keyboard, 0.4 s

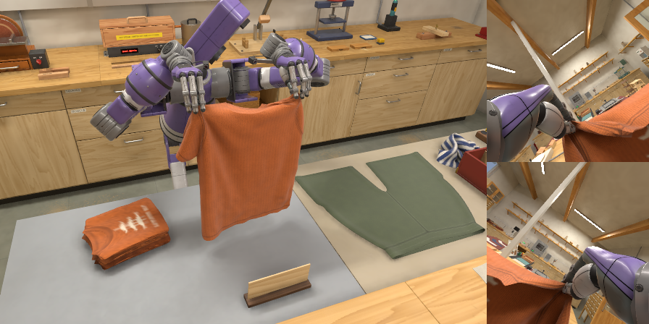R -101 428 827, 23 71 -67, 23 -71 -67, 0, tips 13 43 124, 22 50 126, 3 50 126, -12 47 122. L 160 428 919, 23 70 -67, -23 71 66, 0, tips 16 -39 125, 22 -52 126, 3 -48 126, -12 -47 122. Base. Camera 1721, 1 58 81, 100 -2 0

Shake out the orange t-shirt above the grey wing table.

B -27 0 0.0
